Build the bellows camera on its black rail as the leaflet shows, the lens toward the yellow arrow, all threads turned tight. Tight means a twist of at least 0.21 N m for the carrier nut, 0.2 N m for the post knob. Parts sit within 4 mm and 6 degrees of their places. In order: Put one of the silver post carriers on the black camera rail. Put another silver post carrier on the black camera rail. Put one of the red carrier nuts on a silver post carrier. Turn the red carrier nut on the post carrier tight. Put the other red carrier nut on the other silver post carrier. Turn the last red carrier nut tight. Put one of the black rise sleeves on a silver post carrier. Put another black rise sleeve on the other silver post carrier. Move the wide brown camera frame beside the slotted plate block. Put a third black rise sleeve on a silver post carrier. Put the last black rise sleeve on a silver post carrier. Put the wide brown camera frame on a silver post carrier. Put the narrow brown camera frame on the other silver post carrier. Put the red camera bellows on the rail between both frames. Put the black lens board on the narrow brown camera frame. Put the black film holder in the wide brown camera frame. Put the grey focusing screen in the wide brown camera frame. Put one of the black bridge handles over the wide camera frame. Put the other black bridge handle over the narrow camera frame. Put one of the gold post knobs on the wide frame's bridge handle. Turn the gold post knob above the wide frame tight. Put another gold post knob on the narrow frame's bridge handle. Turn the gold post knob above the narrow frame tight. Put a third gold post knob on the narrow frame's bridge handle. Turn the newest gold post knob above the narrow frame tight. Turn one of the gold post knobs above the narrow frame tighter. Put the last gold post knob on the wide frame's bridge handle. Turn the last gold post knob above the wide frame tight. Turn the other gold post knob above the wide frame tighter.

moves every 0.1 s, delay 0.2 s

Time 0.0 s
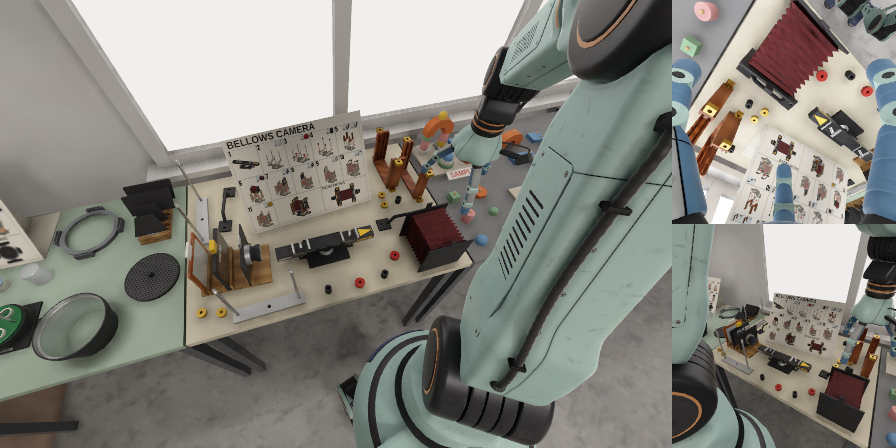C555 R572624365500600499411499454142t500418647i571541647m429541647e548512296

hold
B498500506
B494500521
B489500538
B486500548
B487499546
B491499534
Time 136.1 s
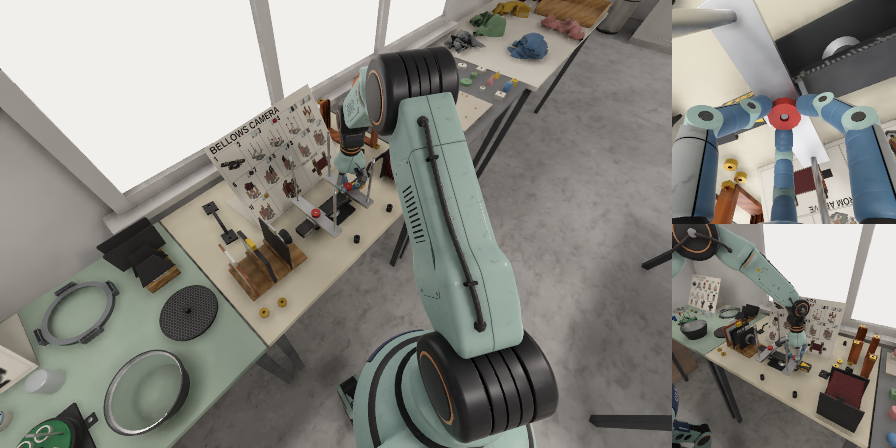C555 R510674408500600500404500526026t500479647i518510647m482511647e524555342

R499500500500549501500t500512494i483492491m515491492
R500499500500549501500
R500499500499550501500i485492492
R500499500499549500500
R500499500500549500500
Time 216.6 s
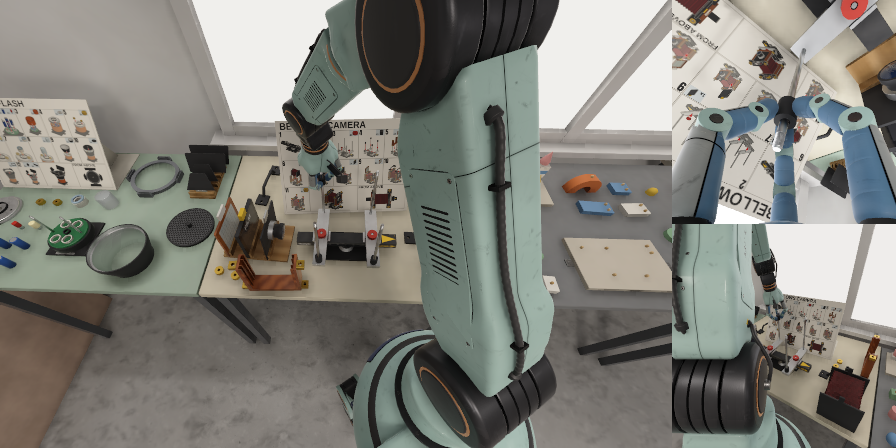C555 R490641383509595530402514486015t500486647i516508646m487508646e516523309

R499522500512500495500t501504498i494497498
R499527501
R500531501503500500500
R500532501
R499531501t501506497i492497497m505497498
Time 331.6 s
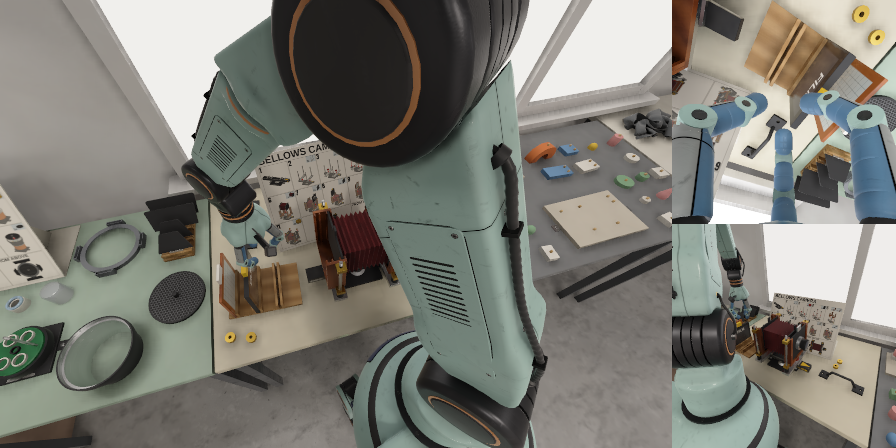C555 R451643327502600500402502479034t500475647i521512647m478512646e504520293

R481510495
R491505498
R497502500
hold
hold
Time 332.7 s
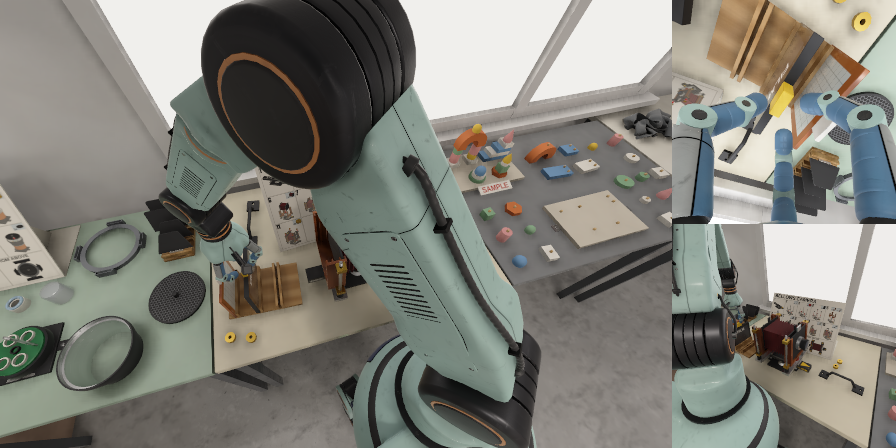C555 R442652325500600500402501479034t500475647i521512647m478512646e496526295

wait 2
R500500500
hold
Rt500505500i496498500m504498500
hold
Rt500505500i496497500m504498500
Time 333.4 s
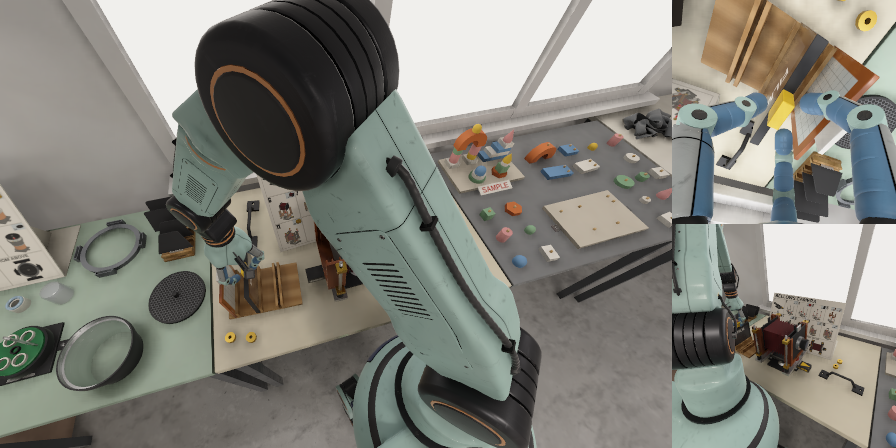C555 R442656325500600500402500480034t500475647i521512647m478512646e494528296

Rt500505500i496497500m504498500
Rt500505500i496497500m504498500
Rt500505500i495498500m504498500
Rt500501500i499500500m504498500
Rt500502499i498499499m501499499
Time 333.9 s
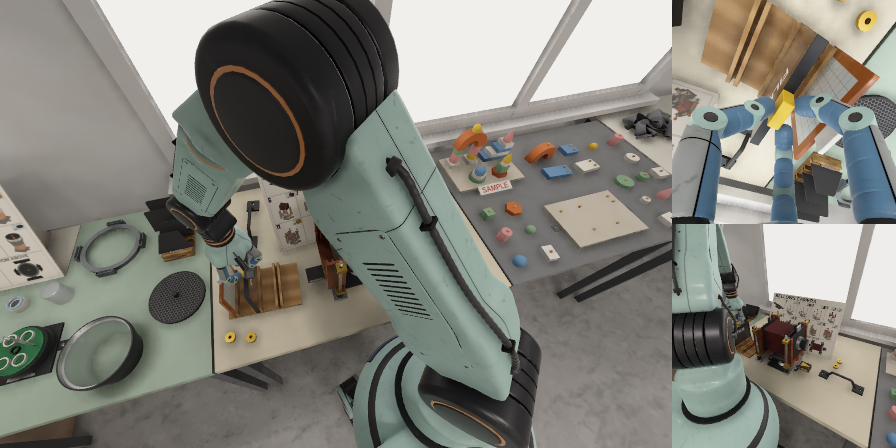C555 R442656325500600500402500480020t500483647i516509647m484509646e494528296

Rt500508496i492494495m507495495
Rt500514493i485490491m514491491
Rt500516492i483489490m516489490
R500500500t500516492i489489493m511490493
Rt500517491i493490494m507490495
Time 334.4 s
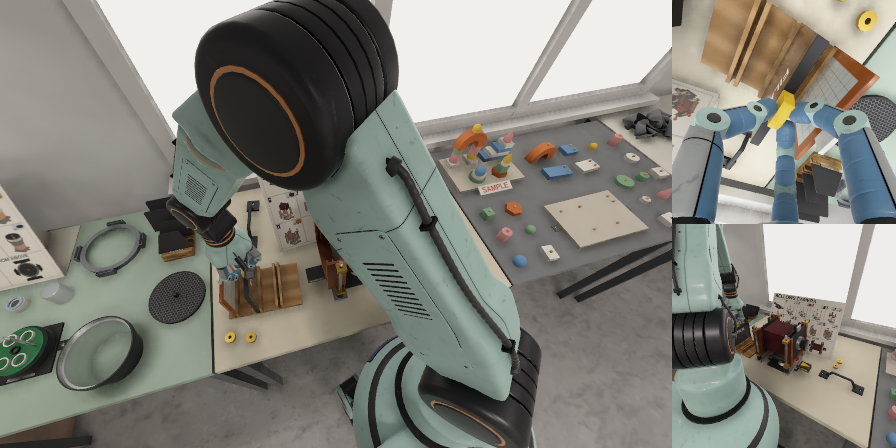C555 R442656325500600500402500480009t500485646i507507644m492507643e494528296

Ri494489494m506490495
Rt500516492
R500498500
R500490500i495488495m505489495
R501480500
R503470500
R507464501t500517491i496488494m504489495
R512466503t500516492i489491492m511492493
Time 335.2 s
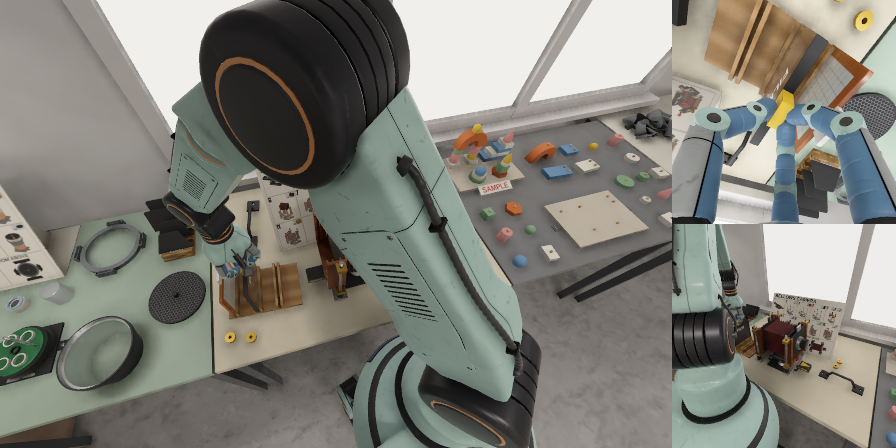C555 R443652325500600500402500480007t500484647i506506644m493506643e496526295

R518471504
R525470506500499499500
R530466507
R533463507
R533463507500499499500
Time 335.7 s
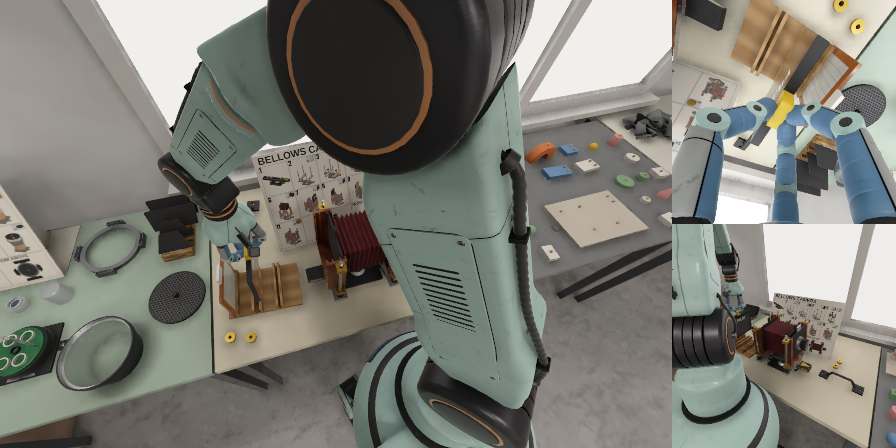C555 R451634327500600501402500479007t500484647i506506644m494507643e509517289

R533463507
R532463508500499499500
R533463508
R533463508500499499500
R534464508
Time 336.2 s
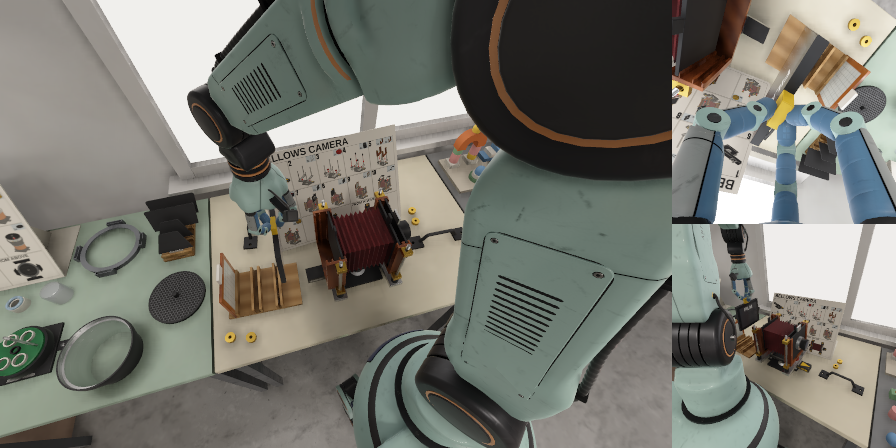C555 R468614331500600501403500477007t500484647i506506644m494507643e528509280

R534467508500499499500
R532475507
R529483507
R523491506
R516496504500499499500
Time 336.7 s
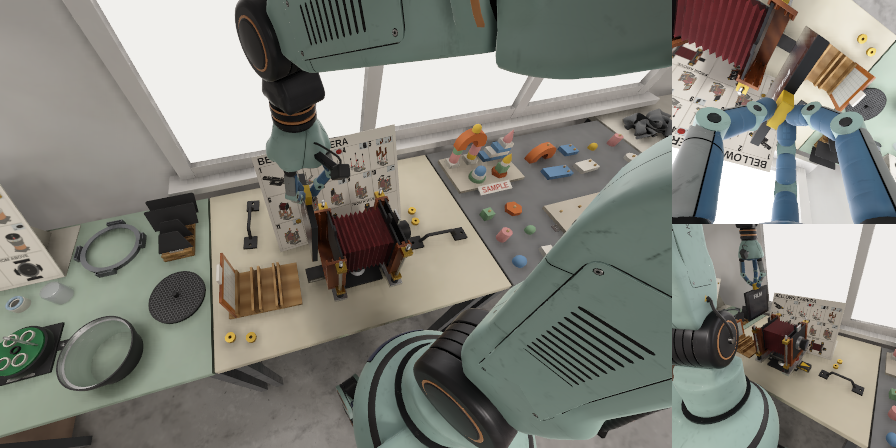C555 R487596335500600501403500476007t500484647i506506644m494507643e540506270

R508498502
hold
hold
hold
R500501500
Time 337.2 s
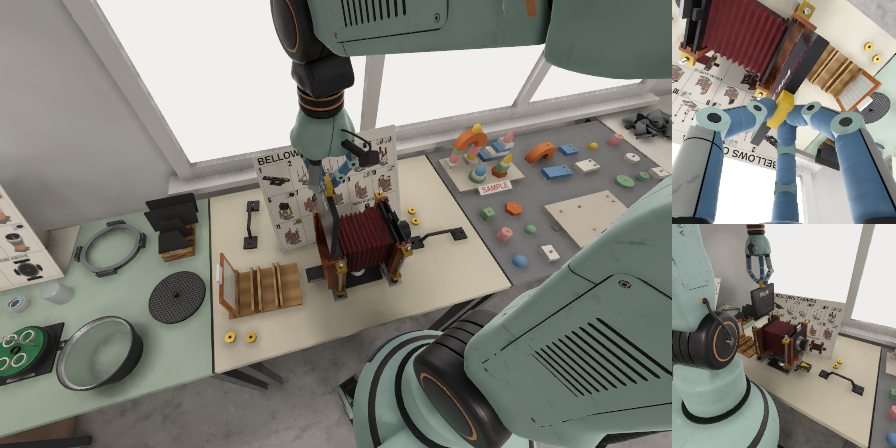C555 R494593337500600500403500475007t500484647i506506644m494507643e542506267

R500503501501500499500
R500505501501500498500
R499505500
R499505500500500499500
R500505500500500499500
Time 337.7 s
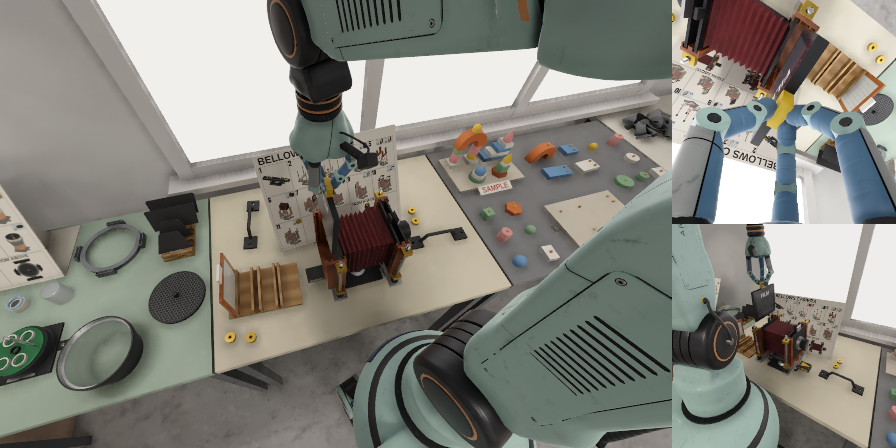C555 R494594337502600501403502475007t500484647i506506644m494507643e542506267

R500505500500500498500
R499505500
R499505501501500499500
R500505501501500499500
R500505500
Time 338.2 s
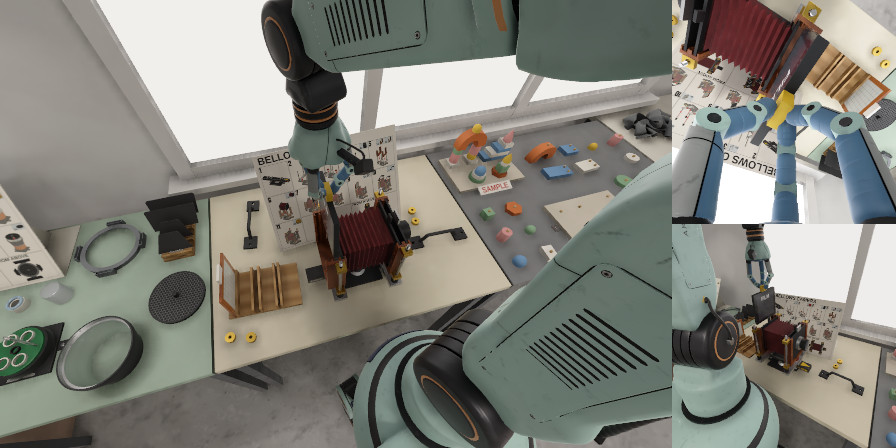C555 R494598337504600501403505475007t500484647i506506644m494507643e540506269

R500505500500500499500
R500505500
R500504500
R500504500
R500505500
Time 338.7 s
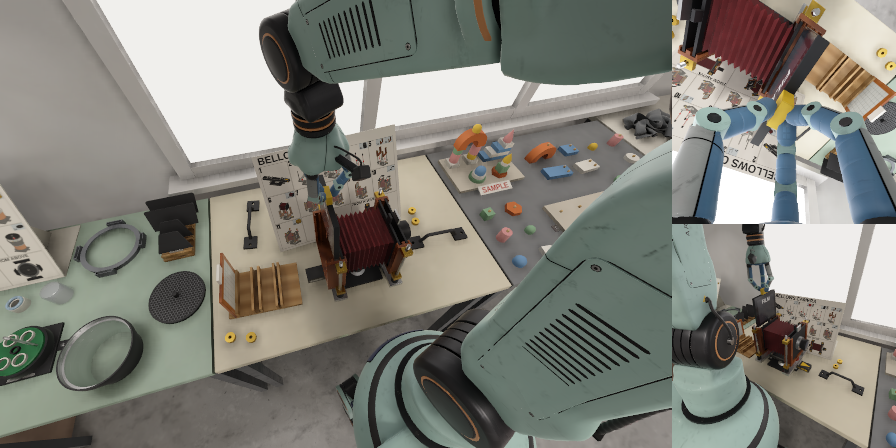C555 R494601337506600502403506475007t500484647i506506644m494507643e539506271

R500505500
R500499501
hold
hold
hold
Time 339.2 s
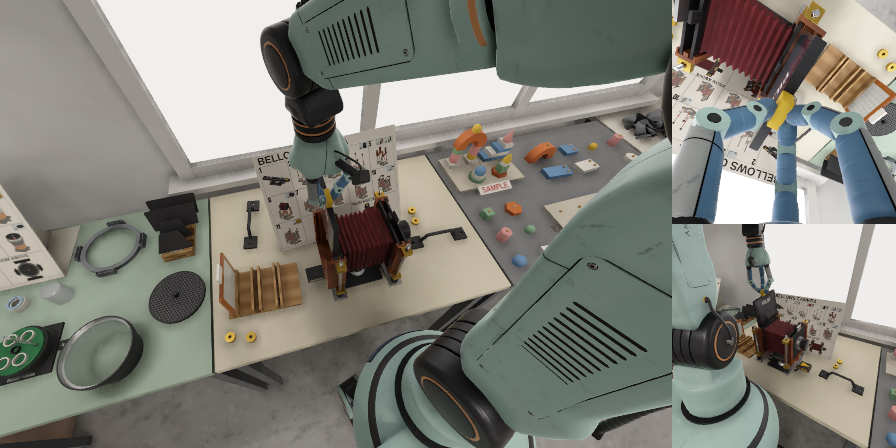C555 R494602337506600502403506475006t500484647i506507644m494507643e539506271

hold
hold
R500499499
R500498497
R501497496
R502497495500501500500
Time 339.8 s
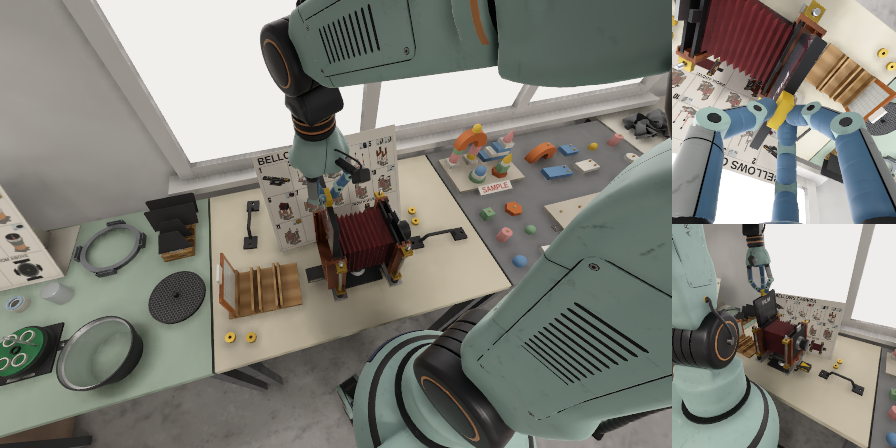C555 R494601337506600502403506475006t500484647i506507644m494507643e540506270

R501497495
R501497495
R501498496
R501501498
R500503500
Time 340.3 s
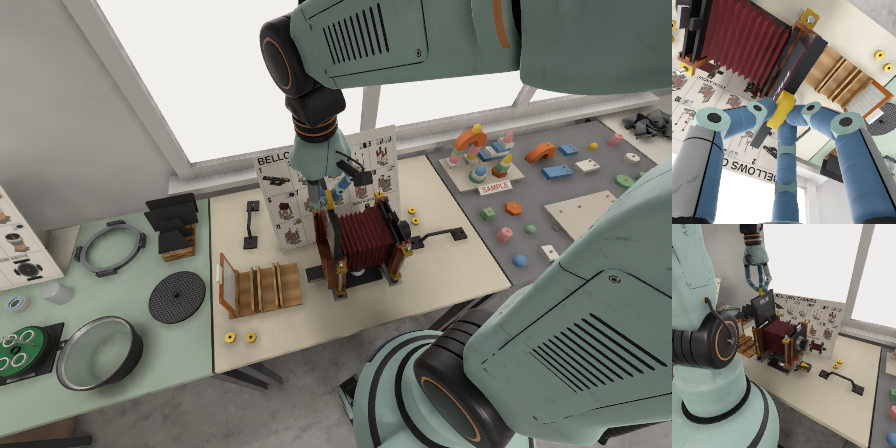C555 R495600334506600502403506476006t500484647i506507644m494507643e541506268

R500504500
R500504500
R500504500
R500504500
R500504500
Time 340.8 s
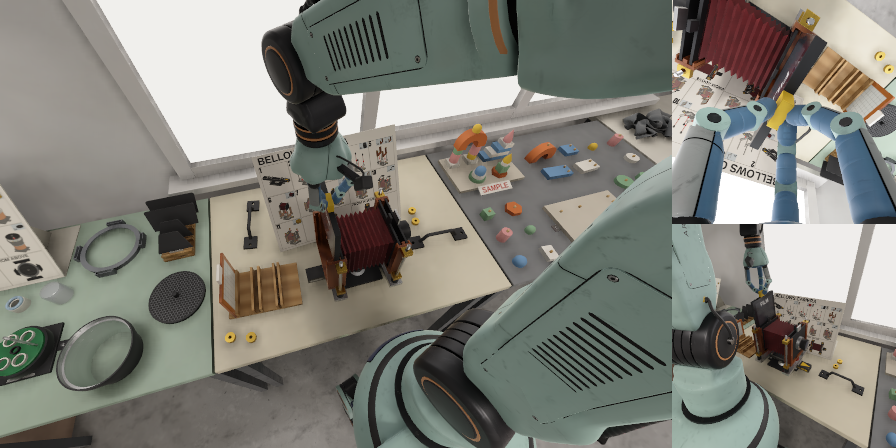C555 R495602334506600502403506476006t500484647i506507644m494507643e541506269

R500504500
hold
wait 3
R501499501
hold
R499500501
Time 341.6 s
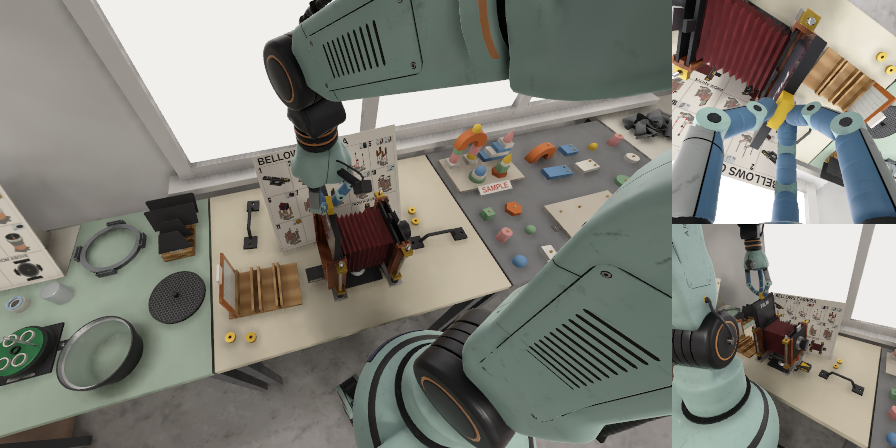C555 R495604334506600502403506476006t500484647i506507644m494507643e540506269

R498500500
R498500499
R499500498
R501500498
R502500498
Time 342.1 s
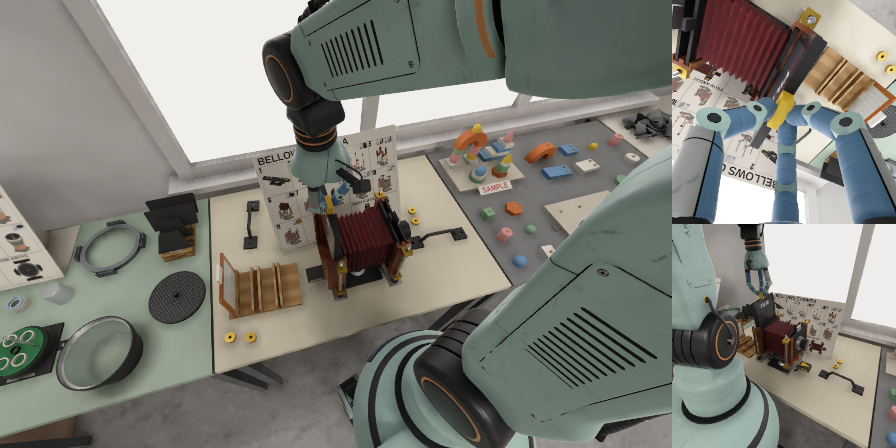C555 R494604334506600502403506476006t500484647i506507644m494507643e540506270

R503500499
R502499501
R499499501
R498500501
hold
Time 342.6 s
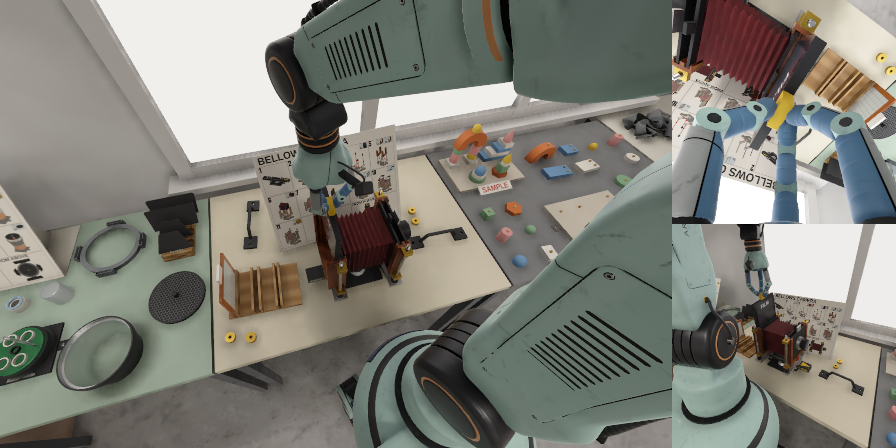C555 R495604334506600502403506476006t500484647i506507644m494507643e541506269

hold
hold
R499504504497500499500
R498508507494501499500
R498512508495501499500
